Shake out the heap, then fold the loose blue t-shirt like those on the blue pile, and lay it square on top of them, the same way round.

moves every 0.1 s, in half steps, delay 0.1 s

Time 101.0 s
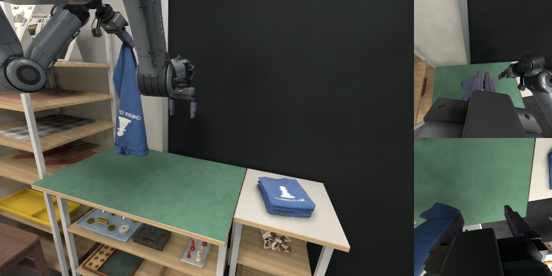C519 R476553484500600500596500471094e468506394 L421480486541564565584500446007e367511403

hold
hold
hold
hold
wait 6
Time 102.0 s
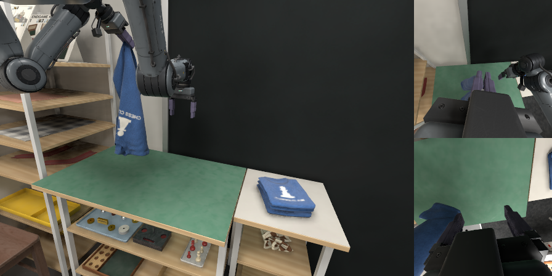C519 R476553484500600500596500471094e468506394 L421480486541564565584500446007e367511403

hold
hold
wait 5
R499498497505496503500
R496498494513492504495
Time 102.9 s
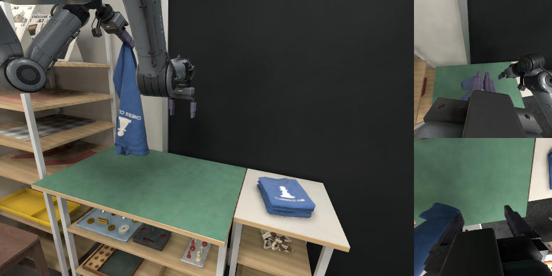C519 R476553484500600500596500471094e468506394 L421480486541564565584500446007e367511403

R495500491520486505500
R494500488523484507492
R495498487523484507500
R495498487522484504500
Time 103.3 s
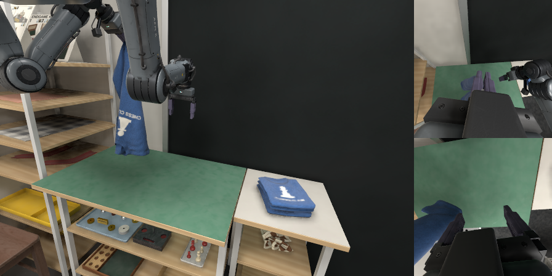C519 R475552482495599514598508480086e463509385 L421480486541564564584500446007e367511403

R499498493514490502500
hold
R501498503502500501500
R499500502e503498508
